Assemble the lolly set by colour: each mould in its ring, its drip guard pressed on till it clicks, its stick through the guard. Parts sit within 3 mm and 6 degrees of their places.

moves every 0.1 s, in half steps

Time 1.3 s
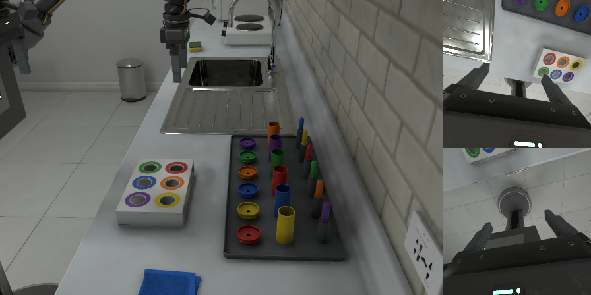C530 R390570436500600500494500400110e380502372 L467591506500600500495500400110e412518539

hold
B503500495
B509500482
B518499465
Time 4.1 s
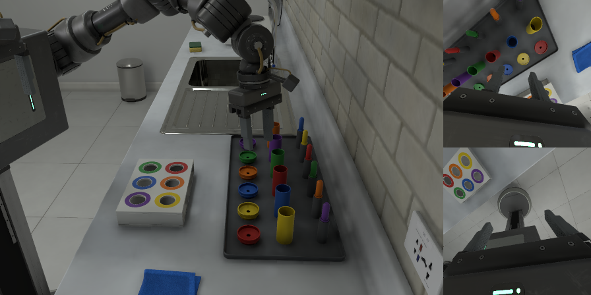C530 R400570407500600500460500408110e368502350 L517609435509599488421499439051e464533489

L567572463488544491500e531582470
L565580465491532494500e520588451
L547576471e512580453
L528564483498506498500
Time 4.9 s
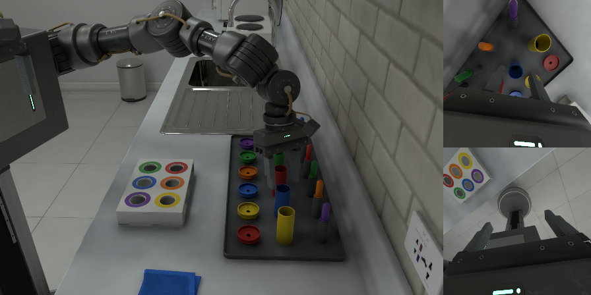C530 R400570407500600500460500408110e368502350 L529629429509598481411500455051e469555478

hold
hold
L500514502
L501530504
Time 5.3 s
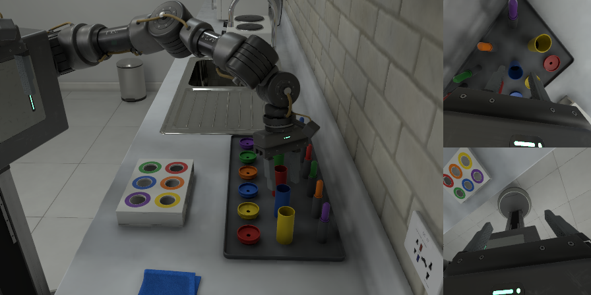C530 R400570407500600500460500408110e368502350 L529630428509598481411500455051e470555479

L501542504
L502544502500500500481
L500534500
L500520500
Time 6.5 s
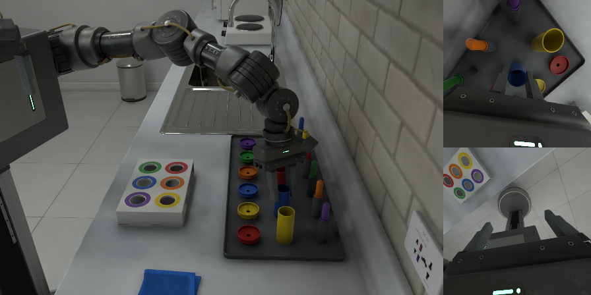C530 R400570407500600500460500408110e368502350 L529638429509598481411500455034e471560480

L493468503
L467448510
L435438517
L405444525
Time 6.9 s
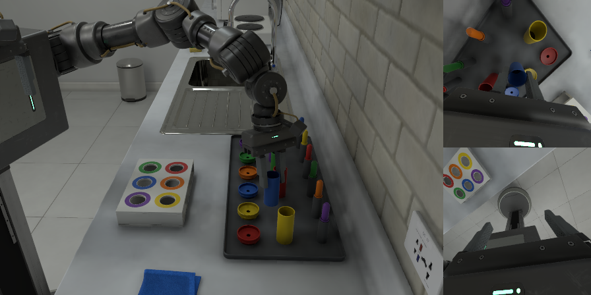C530 R400571407500600500460500408110e368502350 L521628431509598481411500455034e472552488

L388456530500502500500
L377470531500504500500e503458595
L377480531500506500500e498466579
L375486531500506502500e496476567
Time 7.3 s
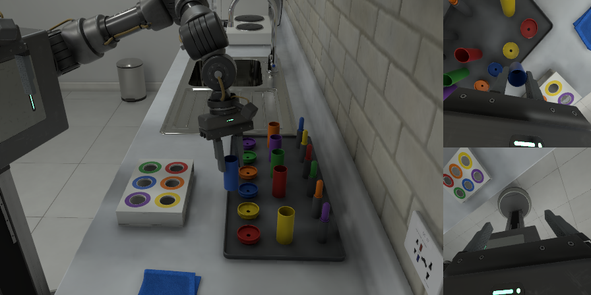C530 R400570407500600500460500408110e368502350 L500623437510598481410501457034e473543507

L373490533502506502500e495480554
L375490533502506502500e493480543
L373494533502506502500e491480531
L373494533500506502500e490478520
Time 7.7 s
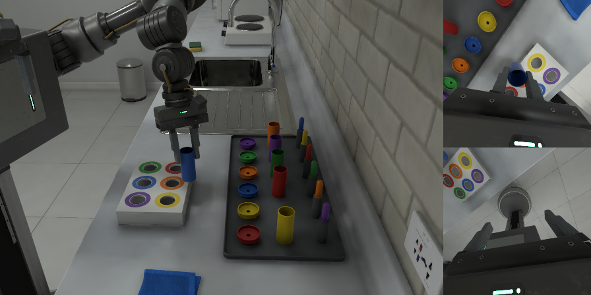C530 R400570407500600500460500408110e368502350 L472621444509598480408501461034e471539516

L375498531502506502500e490478508
L384500529e491480496
L399508524e493482486
L427514517
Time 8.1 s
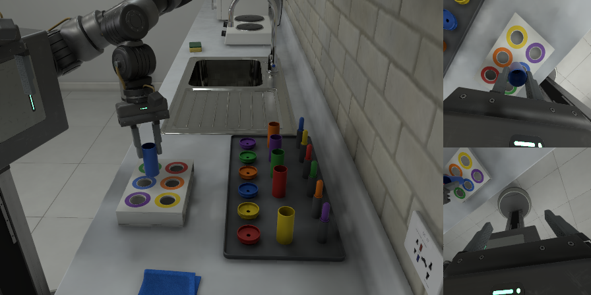C530 R400570407500600500460500408110e368502350 L450621449509598480407501463034e469534516

L455518511
L478518506
L493516503
hold
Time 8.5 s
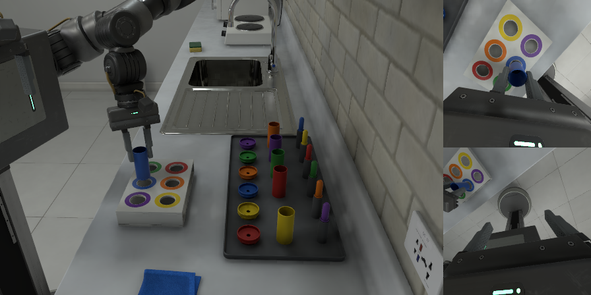C530 R400570407500600500460500408110e368502350 L446624450508598481407500463034e470535513

hold
hold
L498510500
L500520500
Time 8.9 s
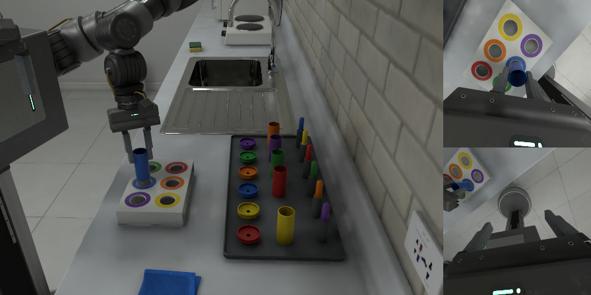C530 R400570407500600500460500408110e368502350 L446626450508598481407500463034e470536513

L500528500
L500530500
L500540500
L500546500
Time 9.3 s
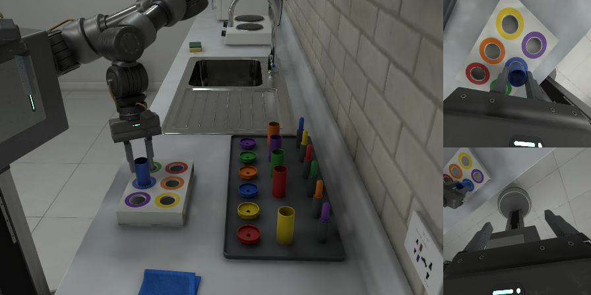C530 R400570407500600500460500408110e368502350 L446633450508598481407500463034e472541510

L500538500
L500524500
L500510500
hold
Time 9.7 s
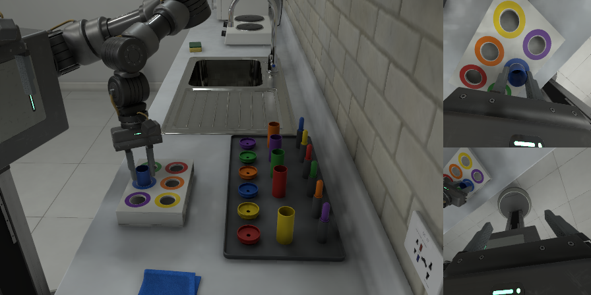C530 R400570407500600500460500408110e368502350 L446637450508598481407500463034e474546508

hold
hold
hold
L500500500500500500512
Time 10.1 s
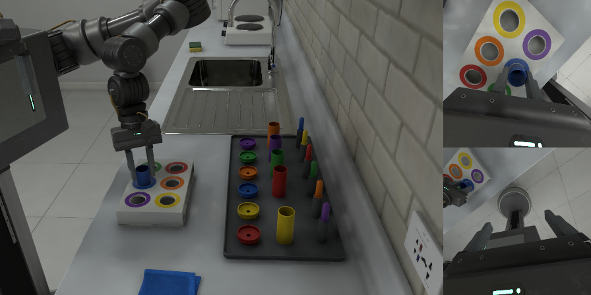C530 R400571407500600500460500408110e368502350 L446637450508598481407500463034e474546508

hold
hold
hold
hold
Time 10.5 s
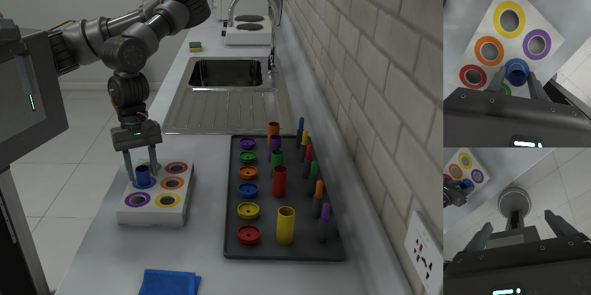C530 R400570407500600500460500408110e368502350 L446638450508598481407500463046e474546508

hold
hold
hold
hold
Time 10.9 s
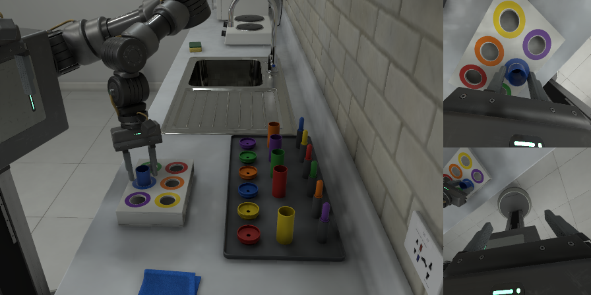C530 R400570407500600500460500408110e368502350 L446638450508598481407500463046e474546508

hold
hold
L500484500
L500466502
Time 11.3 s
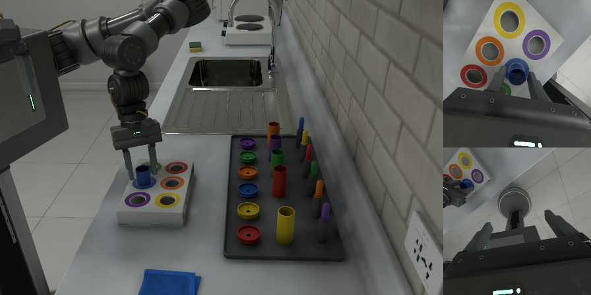C530 R400571407500600500460500408110e368502350 L446636450508598481407500463046e474545509

L500456502
L506456501e485462521
L529464506e490474537
L561474513502500500505
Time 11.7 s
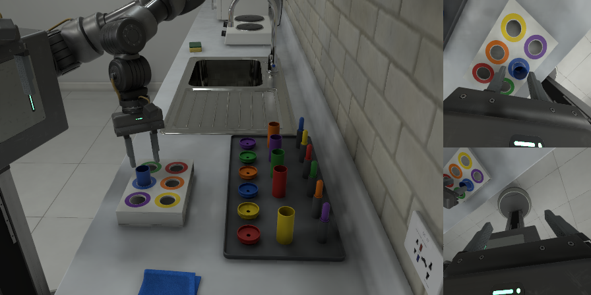C530 R399570407500600500460500408110e368502350 L450628451508598481407500463046e471538513

L593482524504498503500
L615486528507496504500
L624490530509496504500
L624494530511496504500e500504518
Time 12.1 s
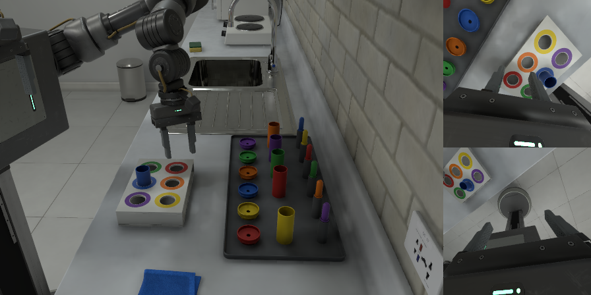C530 R400570407500600500460500408110e368502350 L473625457505599486408499461051e472541525

L627494529511494504500
L629496529511494504500
L626498531513494505500
L628500533514494503500
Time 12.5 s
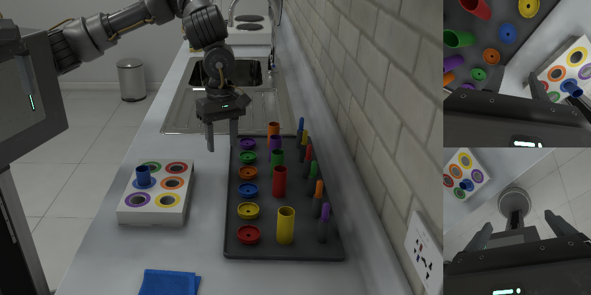C530 R400570407500600500460500408110e368502350 L498624463501600494410499457051e473542523

L629500529512496502500e502500433
L623500526508496502500
L615502524506498499500
L599510523
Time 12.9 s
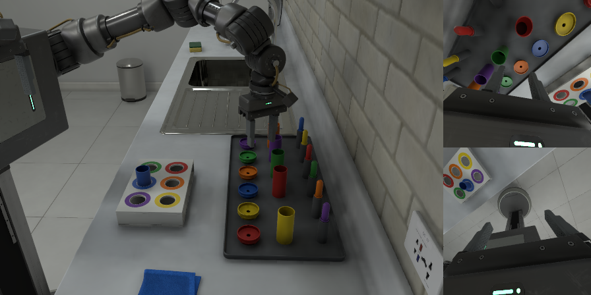C530 R400570407500600500460500408110e368502350 L522625468499600499411499455051e473544508

L576516516
L549520508
L524518503
L508514500
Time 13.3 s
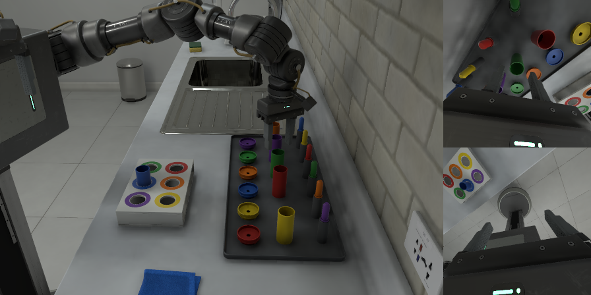C530 R400571407500600500460500408110e368502350 L531628470500600500411500455051e474551498

L500508500
hold
hold
hold
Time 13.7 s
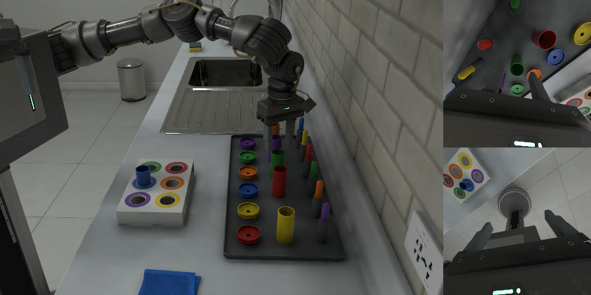C530 R400570407500600500460500408110e368502350 L531629470500600500411500455051e474551498

L498514500
L498530500
L500544502
L502544500500500500480
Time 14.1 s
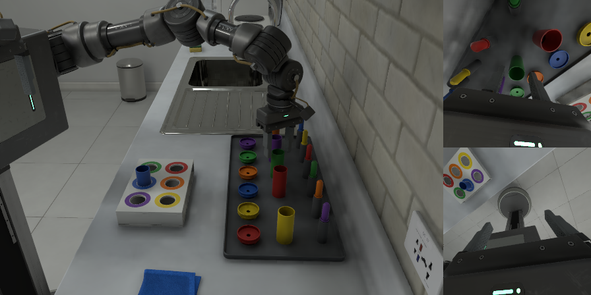C530 R400570407500600500460500408110e368502350 L531635471500600500411500455051e475554499

L500536500
L498518500
L498506500
hold
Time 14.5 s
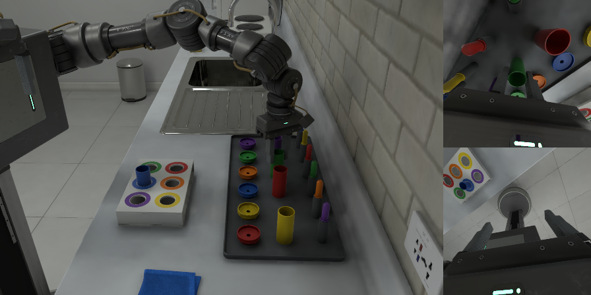C530 R400570407500600500460500408110e368502350 L531639470500600500411500455034e476557500

hold
hold
hold
hold
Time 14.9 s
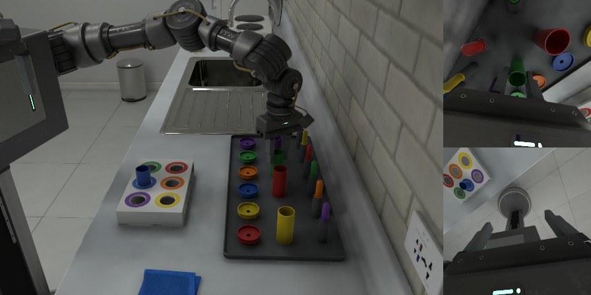C530 R400570407500600500460500408110e368502350 L531639470500600500411500455034e476557499

L500484500
L498470500
L486460499
L467462499
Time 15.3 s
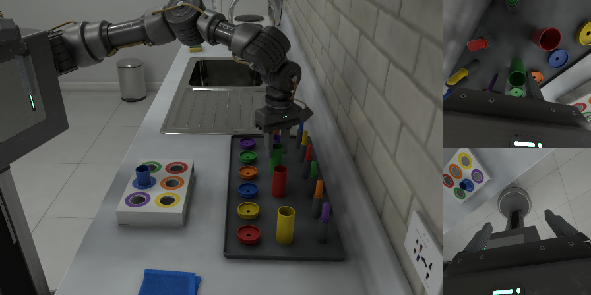C530 R400571407500600500460500408110e368502350 L529633470500600500411500455034e476554500

L433460500e493450570
L398460499e489446590
L378460499e482440588
L368462497e476444575
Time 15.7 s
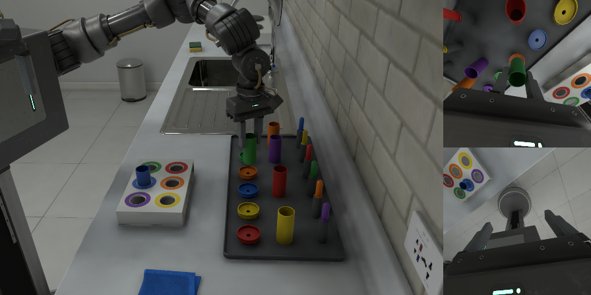C530 R400570407500600500460500408110e368502350 L509625470501600500411501455034e473543516

L364466496e477454561
L366468494e472452545
L368470497e473452533
L365470498e475458523
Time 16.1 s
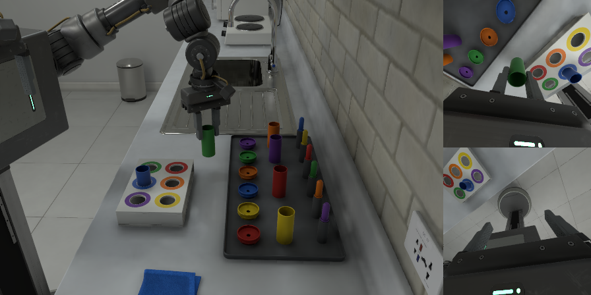C530 R400570407500600500460500408110e368502350 L483619469501600500411501455034e468533526

L364472498e478466516
L366474496e480468506
L374480496e482470496
L391486495e484474487
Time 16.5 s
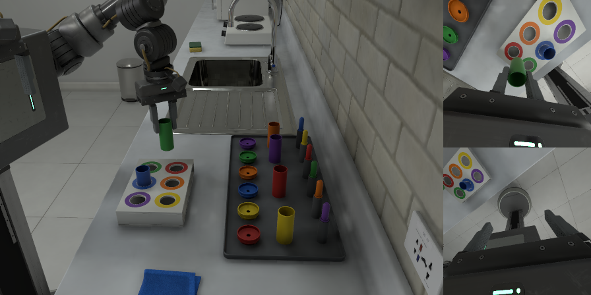C530 R400570407500600500460500408110e368502350 L457614469501600500411501455034e464526528

L417500497e491484484
L443510498e499494484
L472514498
L490514498
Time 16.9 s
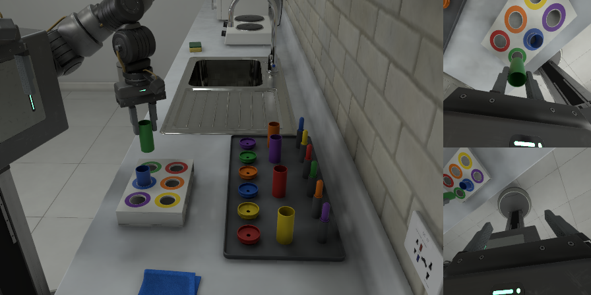C530 R400570407500600500460500408110e368502350 L447616468500600500411500455034e463524525

L500510500
hold
hold
hold
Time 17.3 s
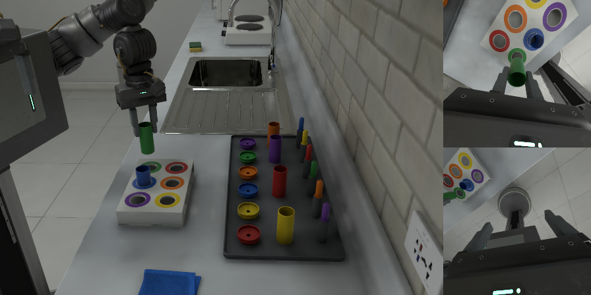C530 R400570407500600500460500408110e368502350 L447616468500600500411500455034e463525524

L500516500
L500534498
L500550500
L502554500
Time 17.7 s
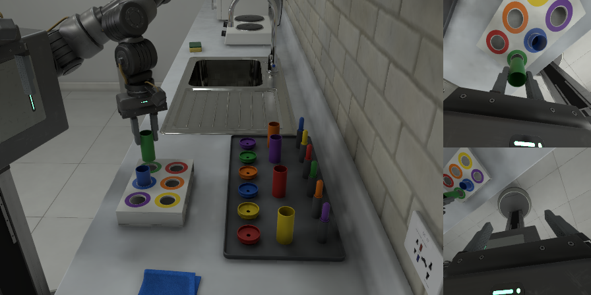C530 R400570407500600500460500408110e368502350 L447624468500600500411500455034e466529522

L502548500
L500540500
L498542500
L498548500e518532483
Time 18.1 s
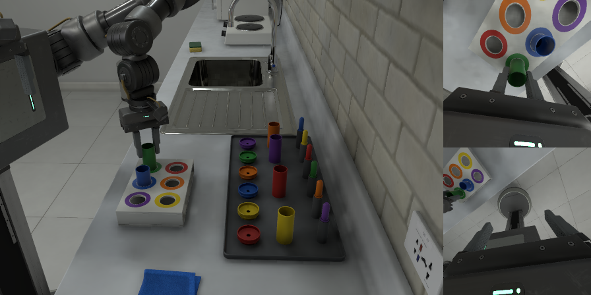C530 R400570407500600500460500408110e368502350 L447633468500600500411500455034e470536519

L500540500e513526486
L500526500e508516491
L500512500
hold
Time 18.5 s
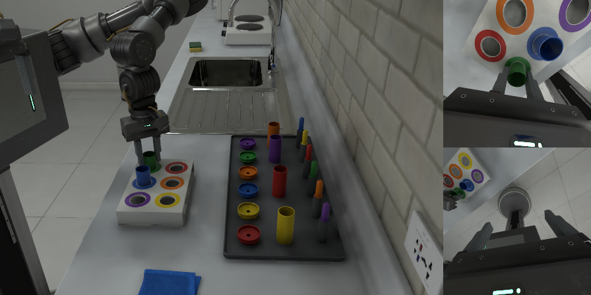C530 R400571407500600500460500408110e368502350 L447638468500600500411500455034e472540516

hold
hold
hold
L500500500500500500512
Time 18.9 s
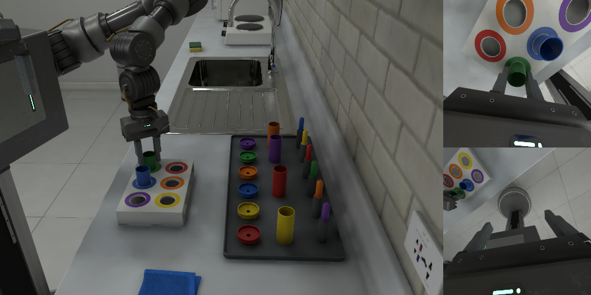C530 R400571407500600500460500408110e368502350 L447638468500600500411500455034e472540516

hold
hold
hold
hold
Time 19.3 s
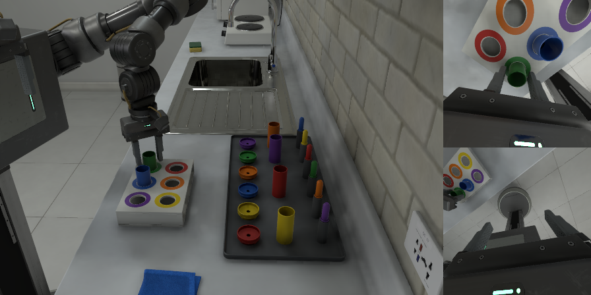C530 R400570407500600500460500408110e368502350 L447638468500600500411500455046e472540516

hold
hold
hold
L498482500
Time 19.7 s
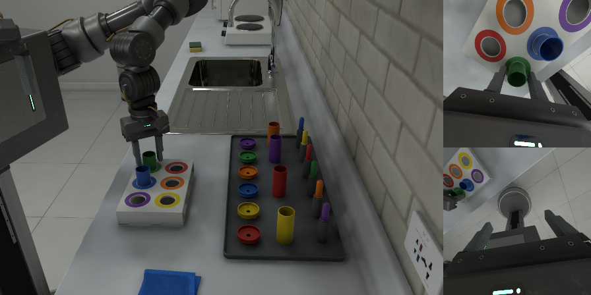C530 R400570407500600500460500408110e368502350 L447638468500600500411500455046e472540516

L500464500
L502454502
L507456506
L533464517
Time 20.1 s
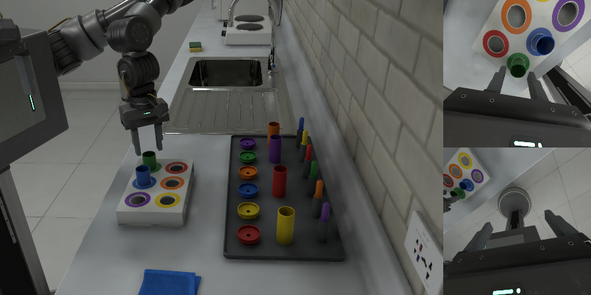C530 R400570407500600500460500408110e368502350 L448629469500600500410500455046e469534520

L567472532498500500505
L596480547494502499500e489508594
L614484559493504496500
L622486562491504494500
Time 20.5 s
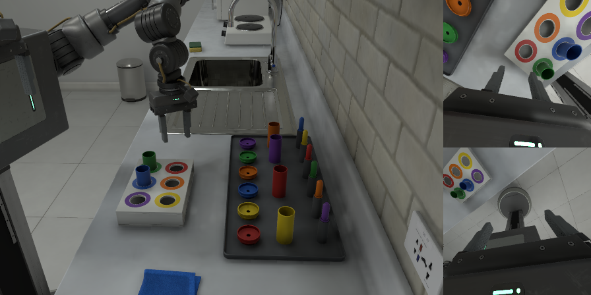C530 R400570407500600500460500408110e368502350 L468625478501600496410499457051e467535537

L624488563489504494500
L624488561489504494500
L623490558489506494500e487522554
L622492560489506494500e487514540
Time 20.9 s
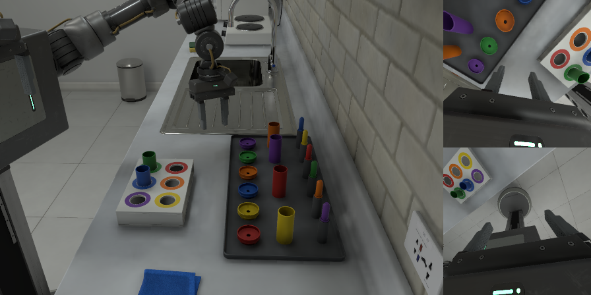C530 R400570407500600500460500408110e368502350 L493622491504599487408499460051e464541553

L624494561489504492500
L624496561491504492500
L623500558493504494500
L621506558495502497500
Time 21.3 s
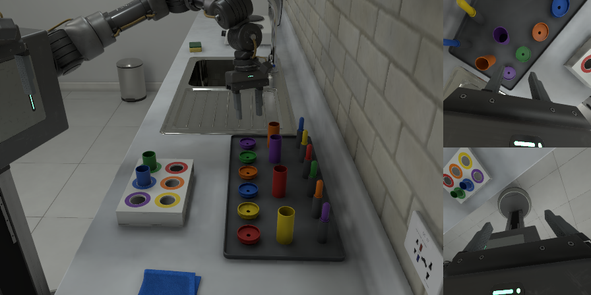C530 R400570407500600500460500408110e368502350 L514622502506598481407499463051e464545555

L613512554
L586524540
L558532526
L530530510
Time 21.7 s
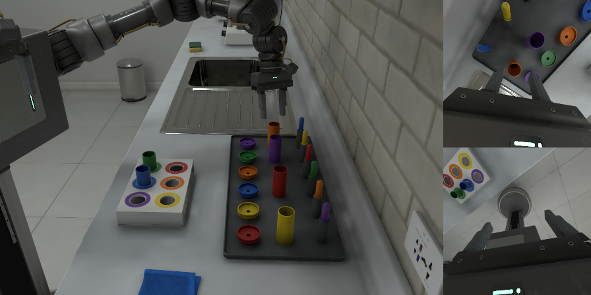C530 R400571407500600500460500408110e368502350 L533627511507598480407499463051e469549547

L510520502
hold
L498502500500500498500
L500500498
